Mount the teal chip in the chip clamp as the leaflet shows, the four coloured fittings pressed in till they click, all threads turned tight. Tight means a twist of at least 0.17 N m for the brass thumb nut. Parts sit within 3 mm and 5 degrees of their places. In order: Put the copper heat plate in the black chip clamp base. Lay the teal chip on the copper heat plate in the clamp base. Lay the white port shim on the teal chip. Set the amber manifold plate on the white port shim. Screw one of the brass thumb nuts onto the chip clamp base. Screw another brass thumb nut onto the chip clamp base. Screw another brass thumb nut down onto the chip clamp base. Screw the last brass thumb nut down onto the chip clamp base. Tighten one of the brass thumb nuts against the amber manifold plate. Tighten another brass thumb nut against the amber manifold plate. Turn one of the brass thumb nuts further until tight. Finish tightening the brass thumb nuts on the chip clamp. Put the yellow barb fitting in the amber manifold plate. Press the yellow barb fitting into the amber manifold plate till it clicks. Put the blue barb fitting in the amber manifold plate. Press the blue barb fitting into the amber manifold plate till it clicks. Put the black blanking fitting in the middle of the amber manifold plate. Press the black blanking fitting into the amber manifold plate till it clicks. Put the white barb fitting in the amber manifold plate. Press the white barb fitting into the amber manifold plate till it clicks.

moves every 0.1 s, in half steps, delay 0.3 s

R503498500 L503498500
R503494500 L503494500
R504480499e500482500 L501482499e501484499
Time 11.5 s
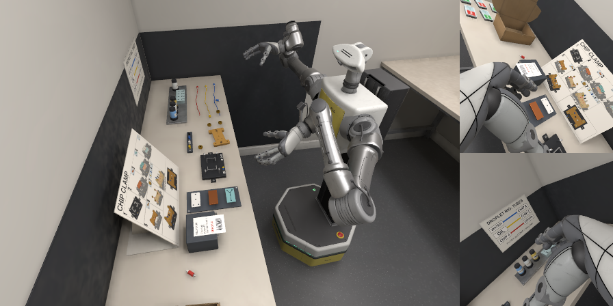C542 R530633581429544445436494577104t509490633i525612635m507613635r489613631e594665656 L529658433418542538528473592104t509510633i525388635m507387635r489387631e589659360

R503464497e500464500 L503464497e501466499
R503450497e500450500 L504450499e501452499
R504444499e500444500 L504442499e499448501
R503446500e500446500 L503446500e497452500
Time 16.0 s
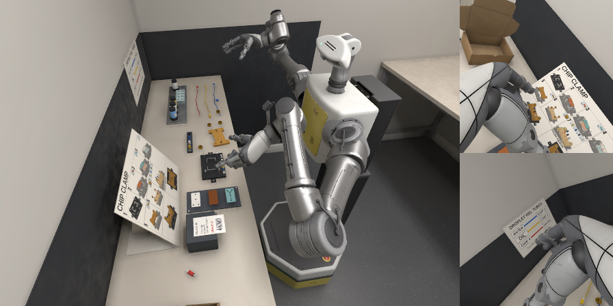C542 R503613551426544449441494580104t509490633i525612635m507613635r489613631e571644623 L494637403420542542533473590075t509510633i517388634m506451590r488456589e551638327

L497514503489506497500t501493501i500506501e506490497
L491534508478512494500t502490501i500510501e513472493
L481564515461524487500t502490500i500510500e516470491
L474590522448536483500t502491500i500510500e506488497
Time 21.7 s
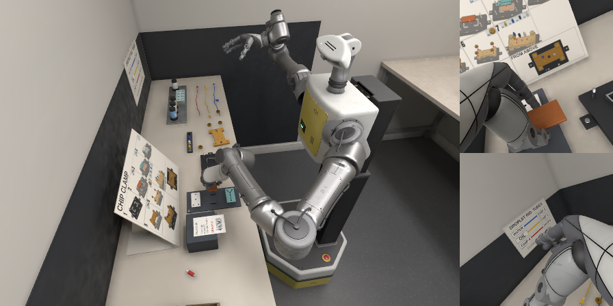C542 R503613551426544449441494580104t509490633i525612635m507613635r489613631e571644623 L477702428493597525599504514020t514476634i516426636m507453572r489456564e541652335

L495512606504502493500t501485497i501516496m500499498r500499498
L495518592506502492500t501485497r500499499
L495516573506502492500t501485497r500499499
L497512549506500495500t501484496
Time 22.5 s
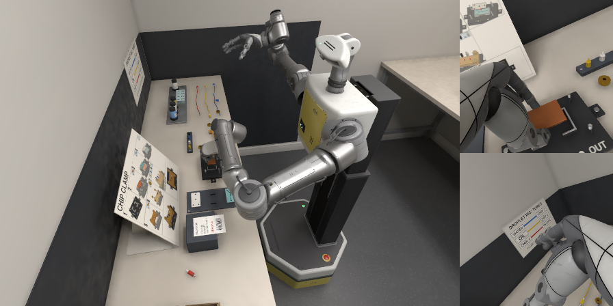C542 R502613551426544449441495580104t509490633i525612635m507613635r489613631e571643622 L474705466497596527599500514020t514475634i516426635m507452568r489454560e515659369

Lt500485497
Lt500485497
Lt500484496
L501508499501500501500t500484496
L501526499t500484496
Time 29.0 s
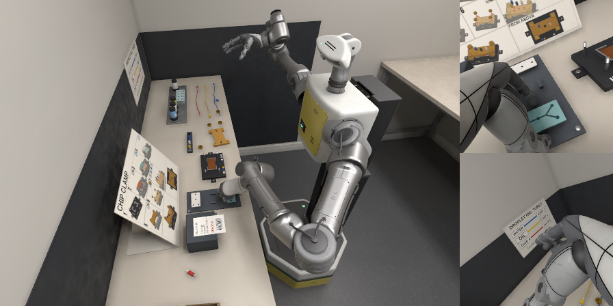C542 R503613551426544448441494580104t509490633i525612635m507613635r489613631e571644622 L497716420496596527599500514033t513483634i516416635m507453580r489456571e553657327

Li500505500
Li500505500
Lt501496500i500505500
Lt501495500i500505500
Lt501495500i500505500
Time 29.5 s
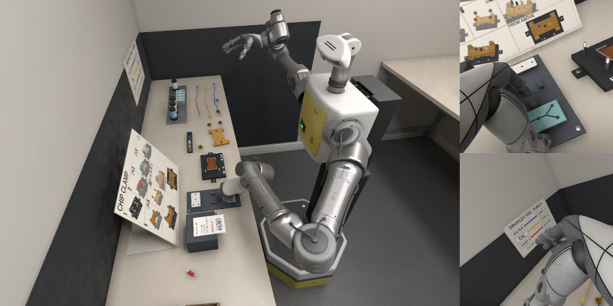C542 R503613551426544449441494580104t509490633i525612635m507613635r489613631e571644622 L497716420496596527599500514030t513482634i516420635m507453580r489456571e553656327

Lt501495500i500505500
Lt501494500i500505500
Lt500498500i500501500
Lt501494499i501505499r500500499
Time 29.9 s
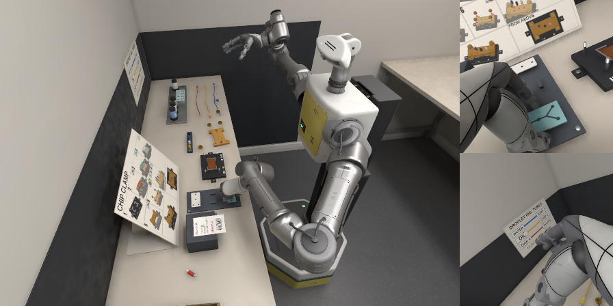C542 R503613551426544449441494580104t509490633i525612635m507613635r489613631e571644623 L497716420496596527599500514025t513480634i516426635m507453580r489456571e553656327

Lt501489498i501509497m500500497r500500497
Lt501486498i501512497
L501498499t501487498m500500496r500500497
L501484499t501486498m500500497r500500497
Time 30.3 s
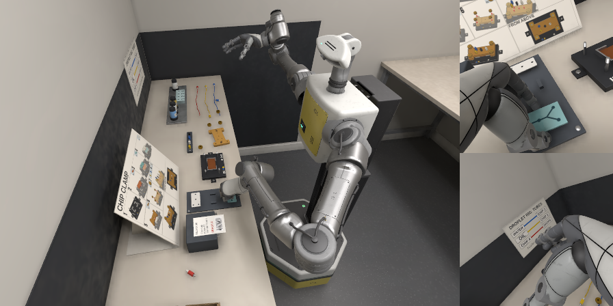C542 R503613551426544449441494580104t509490633i525612635m507613635r489613631e571644623 L497716420496596527599500514023t514479634i517428636m507453580r489456571e553656327

L501466501500498500500t501488498i502509498m500500497r500500497
L497444511499480496500t500492499i501506499m500500497r500500497
L492434524496458493500t500494499i501505499m500500497r500499497
L487448539492434488500t500494499i500506498m500500497
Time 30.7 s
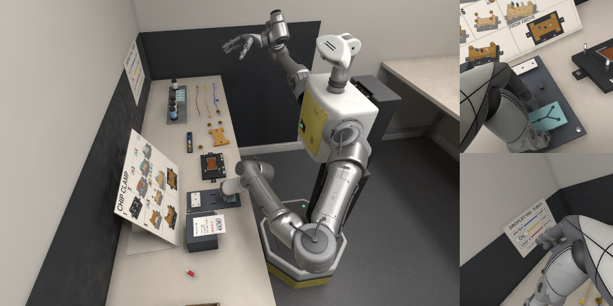C542 R502613551426544449441494580104t509490633i525612635m507613635r489613631e571644623 L497714420496596527599500514021t514478634i516429635m507453575r489456567e553656327

L483470549491416484500t500492499i501508498r500499499e358502629
L481482556492408486500t500491499i501509498m500500498r500499499e359468651
L481482556492406488500t500489498i501510498m500499498r500499498e379438651
L481482553492404491500t501488498i502511497m500499498e403424648
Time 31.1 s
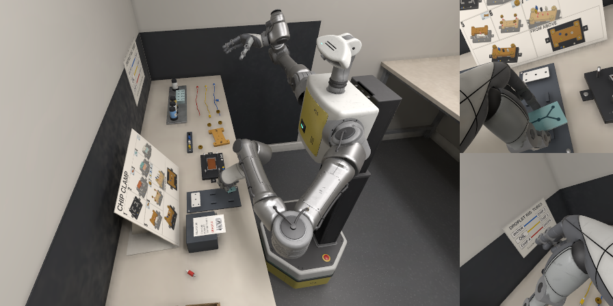C542 R503613551426544449441494580104t509490633i525612635m507613635r489613631e571644623 L494704425494597523588494546022t514478634i516428635m507452572r489455563e539654337

L481482550490404493500t501487498i502512497m500499498r500499498e424418642
L481486550490404493500t501488498
L481490550493404493500t500488498e462440623
L480496552495406494500t500487498e473446615
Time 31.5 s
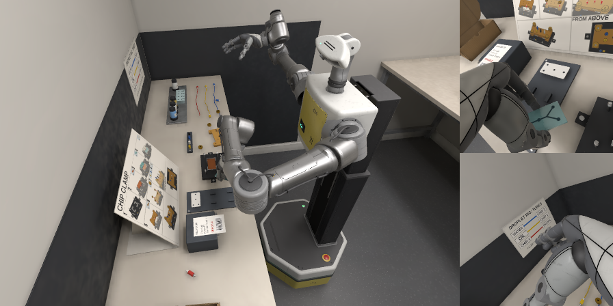C542 R502613551426544449441495580104t509490633i525612635m507613635r489613631e571643622 L489701436490599513539492592022t514478634i517429636m507452569r489454561e514645366

L478498550493406496500t501487498e483448608
L480504549492406497500t501487498e489464606
L478506550490406498500t501488498e496474599
L478508550489406500500t501488498e501486595
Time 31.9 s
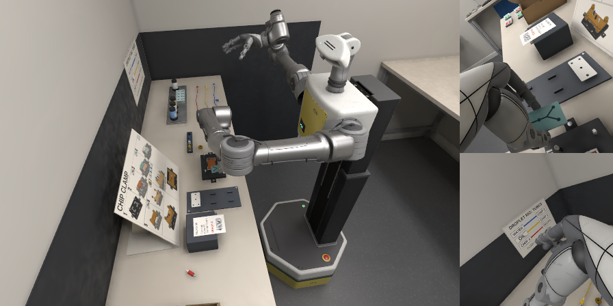C542 R502613551426544449441494580104t509490633i525612635m507613635r489613631e571643622 L485700446490599500472497596022t514478634i517429636m507451568r489454560e505632391

L477510549489406502500t501488498e503500588
L477510549488410505500t501488498e503526565
L480510546488416508500t501488498e500550550
L486512538488428508500t501488498e500552535
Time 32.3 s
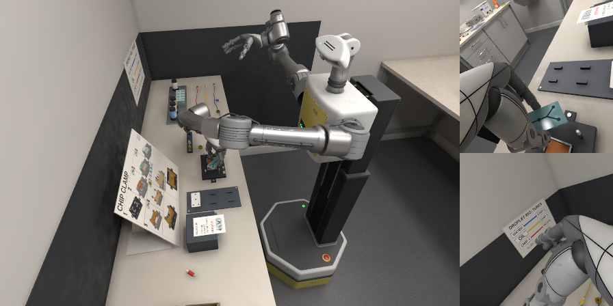C542 R502613551426544449441494580104t509490633i525612635m507613635r489613631e571643622 L480701456496599486418505557022t514478634i517429636m507451568r489454560e504626412

L489510529488442508500t501488498
L494506520493460507500t501488498
L498504510497476506500t501488498
L500500503498488504500t501489498i501510497
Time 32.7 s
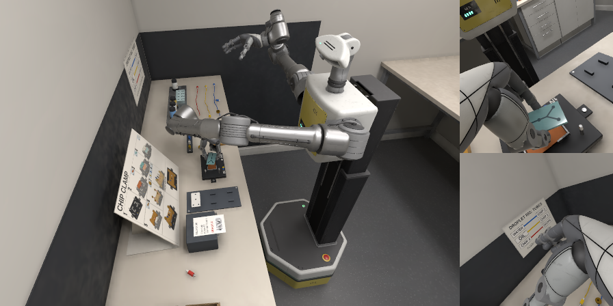C542 R502613551426544449441494580104t509490633i525612635m507613635r489613631e571643622 L476703465503597475400503503022t514478634i517429636m507451568r489454560e504633423

Lt500493499i500507499
Lt500494499i500506499m500501502r500501501
Lt500494499r500501502
Lt500494499m500501503r500501503
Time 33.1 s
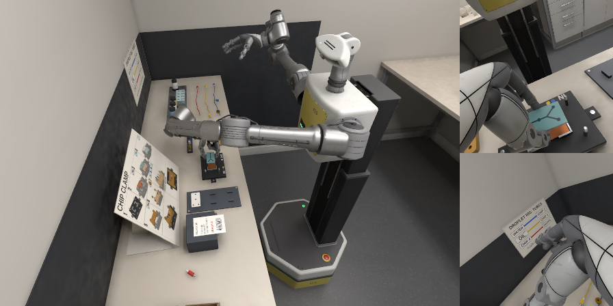C542 R502613551426544449441494580104t509490633i525612635m507613635r489613631e571643622 L475704468504596472401500486022t514478634i517429635m507451568r489454560e504636424

Lt500494499
L504498496
hold
hold
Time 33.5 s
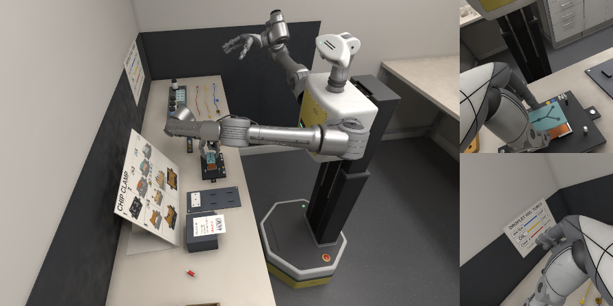C542 R502613551426544448441495580104t509490633i525612635m507613635r489613631e571643622 L475704468504596473401500487022t514478634i516428636m507453571r489455563e504636424

hold
L504520499500498497500
L506542497502496496500
L506548497
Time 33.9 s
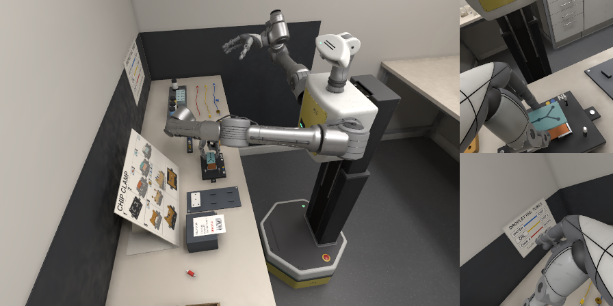C542 R502613551426544448441495580104t509490633i525612635m507613635r489613631e571643622 L475704467504596473401500487022t514478634i516428636m507453571r489455563e504635424

L504536499500498497500
L503518500
L501506499t500494499i501507498m500500501r500500501
L503500497t500494499
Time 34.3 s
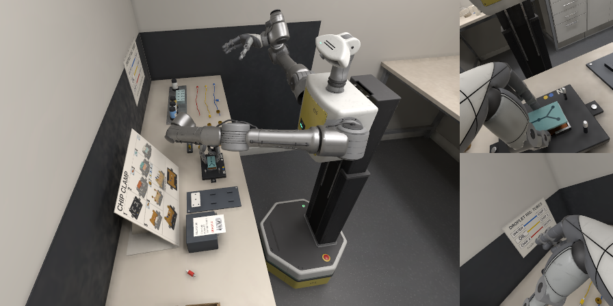C542 R502613551426544449441495580104t509490633i525612635m507613635r489613631e571643622 L475712467506596473401502485022t514478634i516428636m507453571r489455563e504641425

L507500496t500494499
L506500497t500494499
Lt500493499i501506499
Lt500493499
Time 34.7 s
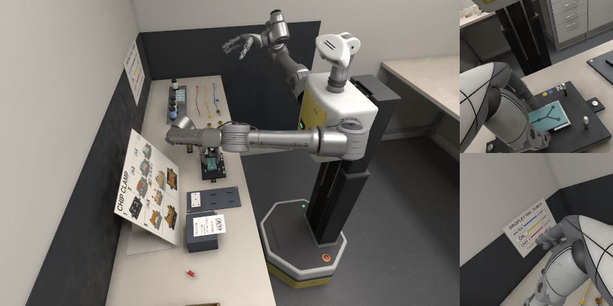C542 R503613551426544448441495580104t509490633i525612635m507613635r489613631e571643622 L475714468507596473401503484022t514479634i516429635m507453572r489455564e505644427

L501500499t500493499
Lt500493499
L503500497t500494499
Lt500493499i501508498r500500499
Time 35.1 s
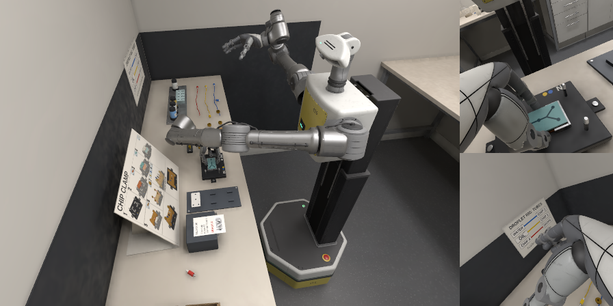C542 R502613551426544449441494580104t509490633i525612635m507613635r489613631e571643622 L475714468507596473401503484022t514479634i516429636m507453572r489455564e505644426

Lt500493499i501507498
Lt500492499i501508498m500500499
Lt500491499i501509498m500499498r500500499
Lt500493499i501507498
Lt500498500i500502500m500500501
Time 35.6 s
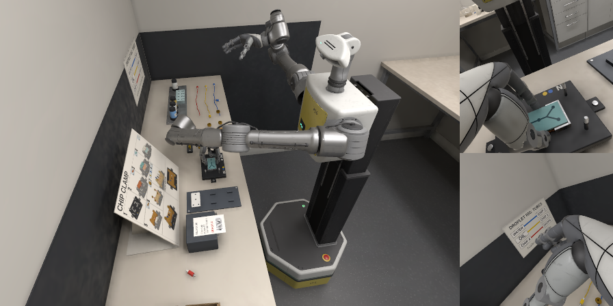C542 R502613551426544448441495580104t509490633i525612635m507613635r489613631e571643622 L475714468507596473401503485022t514478634i517429636m507453572r489455564e505644427

Lt500501500i500499500r500500501
hold
Lt500502500i500499500
hold
Lt499504500i500497500
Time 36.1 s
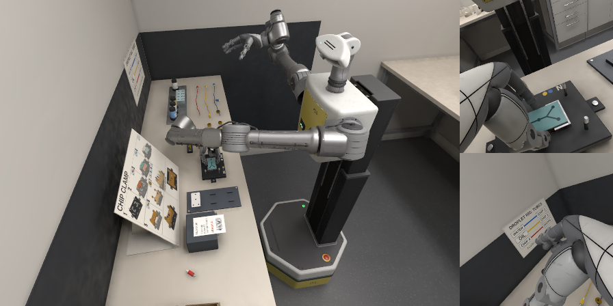C542 R503613551426544448441495580104t509490633i525612635m507613635r489613631e571643622 L475714468507596473401503485023t514479634i516427636m507452571r489455563e505644427

Lt499508500i500492500m500500502r500501502
Lt499508500i500491500m500501505r500501504
Lt499508500m500500506r500501505
Lm499500505r500501505
Lm499500503
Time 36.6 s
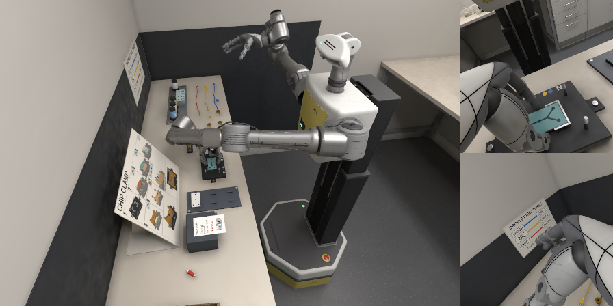C542 R503613551426544448441494580104t509490633i525612635m507613635r489613631e571643622 L475714468507596473401503485029t513482634i516421636m507453573r489455565e505644427

L503498497m500500502
L503488497r500500501
L503476497t500501500m500500501
L504458499t501497500
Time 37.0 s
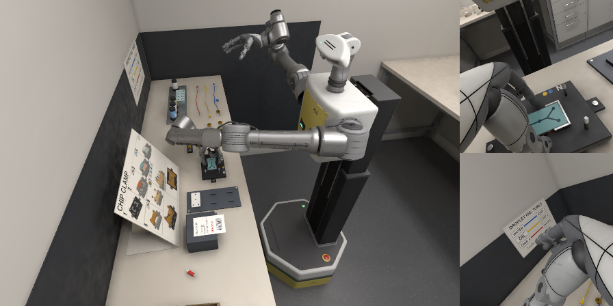C542 R503613551426544448441494580104t509490633i525612635m507613635r489613631e571643622 L475714468507596473401503485035t513486634i516417636m506453579r489457571e505644427

L506448497t501495500
L504454496t501495500
L503470497t501496500
L504486499500500500500
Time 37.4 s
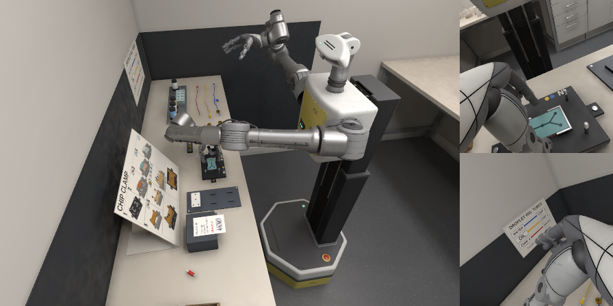C542 R502613551426544448441495580104t509490633i525612635m507613635r489613631e571643622 L475708468507596473401503485036t512487634i516417636m507453580r489457571e504641426

Lt500498500
L503498497
hold
hold
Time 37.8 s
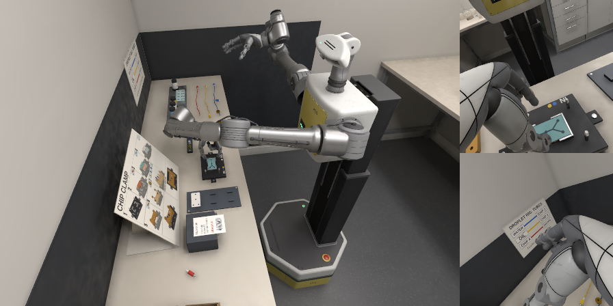C542 R502613551426544448441494580104t509490633i525612635m507613635r489613631e571643622 L475703468507596473401503485031t513482634i516417636m507453580r489457571e504636424

Lt499503501i499496501
Lt498512502i499486501
Lt497521501i500478500
Lt497523498i501477497
Lt498516497
hold
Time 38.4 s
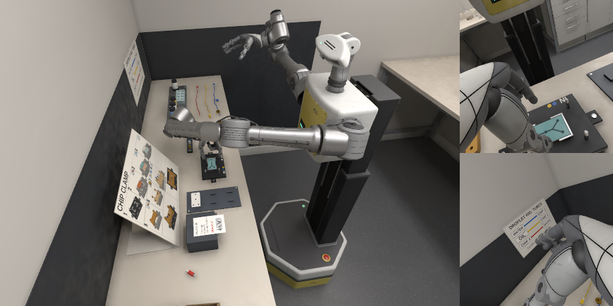C542 R502613551426544448441494580104t509490633i525612635m507613635r489613631e571643622 L475703468507596473401503485043t512490636i515407637m507453580r489457571e504636424

hold
hold
L500496492503512500500t501496501i500499500
L499494482506526497500t501492501i499502500
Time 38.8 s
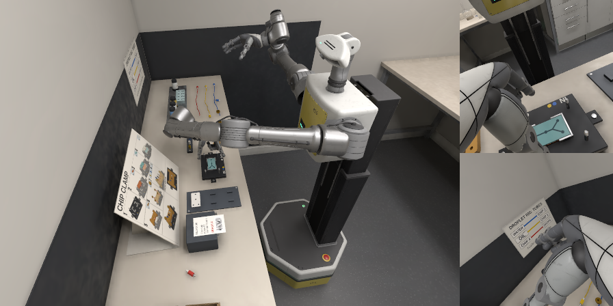C542 R502613551426544448441495580104t509490633i525612635m507613635r489613631e571643622 L475703468507596473401503485070t509509633i517393636m507453580r489457571e504636424

L496492466509550495500t502490501i500505500
L493492454513572493500t502489500i500509500
L489490444513588493500t502490499i500510500
L488488440513594496500t502490496i500510497
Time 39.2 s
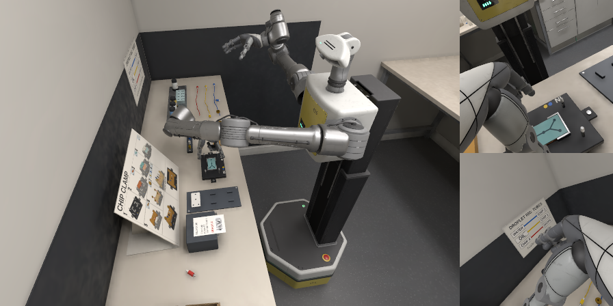C542 R502613551426544448441495580104t509490633i525612635m507613635r489613631e571643622 L475703465505597475400504497064t510504634i516394636m507453580r489457571e504636424

L487488439511596498500t502490492i500509493e505430468
L487488439507598499500t502491491i500509491e510424464
L488488440504600499500t501496495i500504495
L488490440501600499500t501497496i500504495
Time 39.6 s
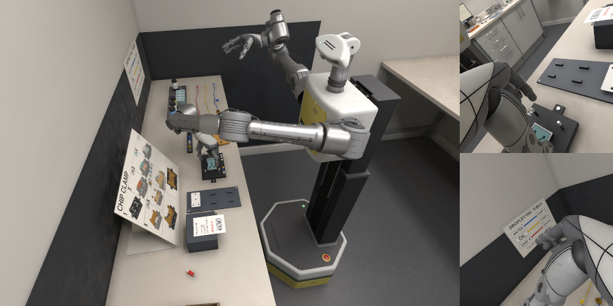C542 R502613551426544448441495580104t509490633i525612635m507613635r489613631e571643622 L471701455495599485418505557043t512490632i516408634m507453580r489457571e504627420

L485496440499598499500t500497501i500504500m500500499r500500499
L484498439496598498500t500502501i500500499m500499500r500500501
L484502439494598497500t500500499i500499500m500500501r500500501
L485504440493598493500t500494500i501507497m500500499r500500499
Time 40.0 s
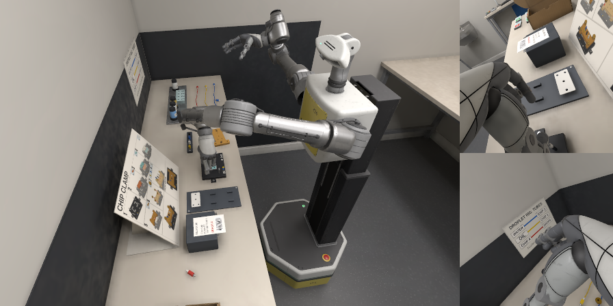C542 R502613551426544448440495580104t509490633i525612635m507613635r489613631e571643622 L468700443489599494475503597032t514483624i516416626m507453580r489457571e506611411

L484508441492598491500t500500499i500500499m500501500r500500499e527464423
L484510441493598490500t500497500i500503500m500500499e531470413
L485510443495596491500t500502498i499497499m500500501r500500501e536480404
L485508443497592491500t500501499i500498500e540490397
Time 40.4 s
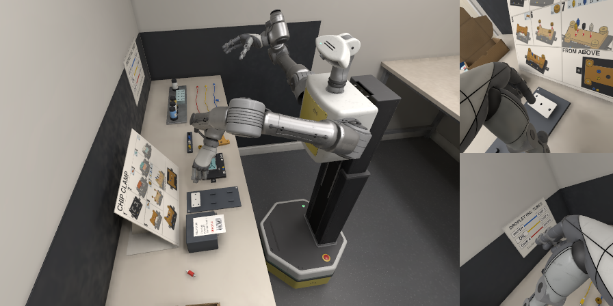C542 R502613551426544448440495580104t509490633i525612635m507613635r489613631e571643622 L464701431490600498544506590028t514480624i517420625m507453580r489457571e511601396

L486508450499580493500i500498499
L489506459500566494500i500499500
L494504473500546497500
L496502481501528499500
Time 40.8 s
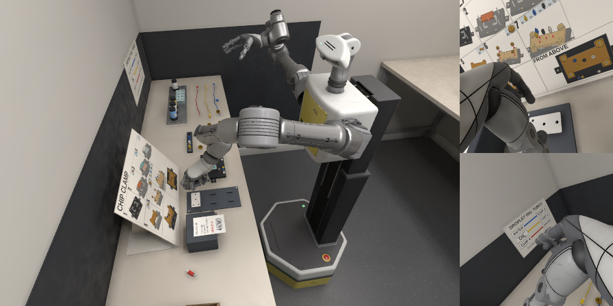C542 R502613551426544448440495580104t509490633i525612635m507613635r489613631e571644622 L462703421496600499587504549030t514481623i516418624m507453580r489457571e519596377

hold
hold
hold
hold
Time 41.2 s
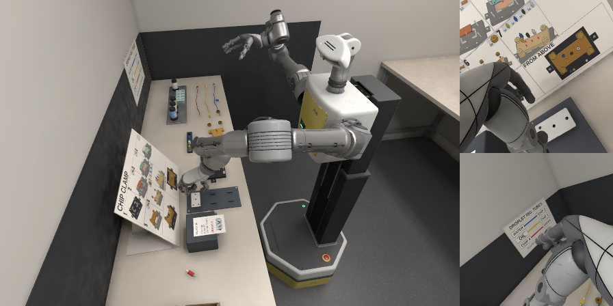C542 R502613551426544448441495580104t509490633i525612635m507613635r489613631e571644623 L460704415499600499599501513031t514482623i516417624m507453580r489457572e524597365

L501516499
L501536499
L501554499
L501556499
L501546499
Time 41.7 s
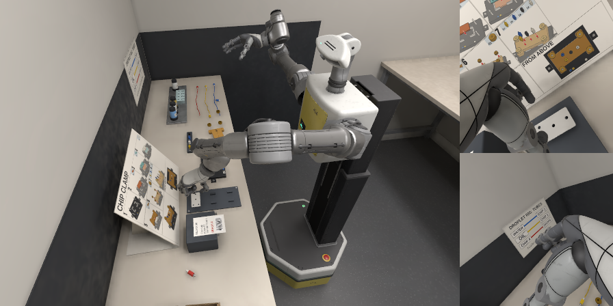C542 R503613551426544448441494580104t509490633i525612635m507613635r489613631e571644622 L460706415499600500599501514031t514482623i516417624m507453580r489457572e524598365

L503530500
L504512499
hold
hold
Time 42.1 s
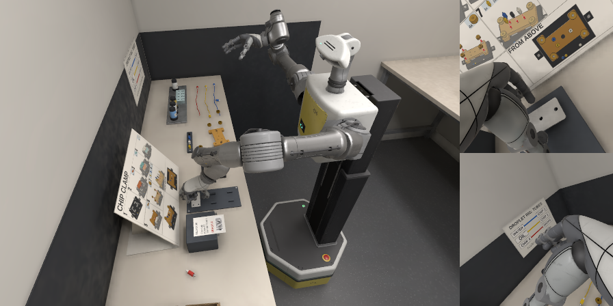C542 R502613551426544449441495580104t509490633i525612635m507613635r489613631e571644622 L459717415499600500599501514031t514482623i516417624m507453580r489457572e520606366

hold
L501500499t500499499i500502499
Lt501495499i501505499e497498508
hold
L503498500500502500500i501505500
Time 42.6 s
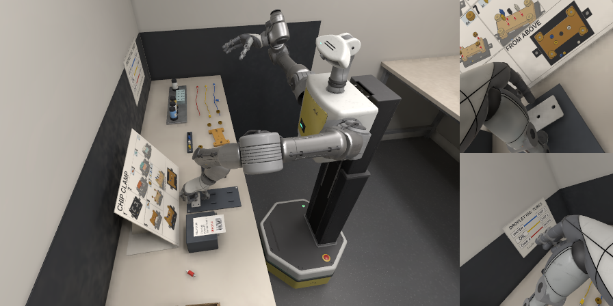C542 R503613551426544448441494580104t509490633i525612635m507613635r489613631e571644622 L460718415499600500599501514031t514482623i516417624m507453580r489457572e520607366

Li500505500
L503498497
Lt500497500i500505500
Lt501496500i501505500
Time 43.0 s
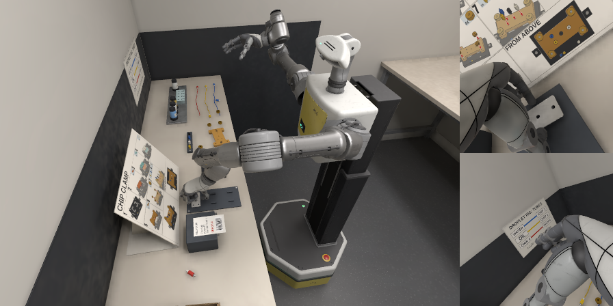C542 R502613551426544448441495580104t509490633i525612635m507613635r489613631e571644622 L460718415499600500599501513024t515477622i517422623m507453580r489457572e519606367

Lt501495500
Lt500499500i500501500
Lt500496499i500504498m500500497r500500497
Lt500496499
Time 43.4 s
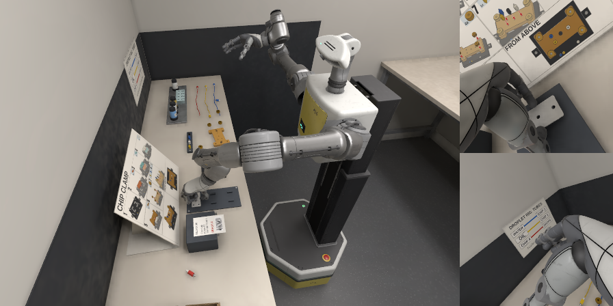C542 R502613551426544448441494580104t509490633i525612635m507613635r489613631e571644622 L460718415499600500599501513019t515475622i518427624m507453580r489457572e519606367

L501498499t500495499i501505499m500500496r500500497
L501494499t500495499m500500497r500500497
L501490499t500495499m500500497r500500497
L501486499t500495499m500500497r500500497
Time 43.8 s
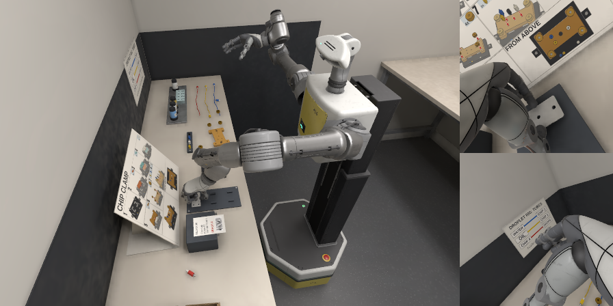C542 R502613551426544448441495580104t509490633i525612635m507613635r489613631e571644622 L460718415499600500599501513018t516474622i518428623m507453578r489457569e519606367

L503480497t500495499i500505498m500500497r500500497
L504472499
L504464504501500501500t500495499m500500497r500499498
L510452529503500506500
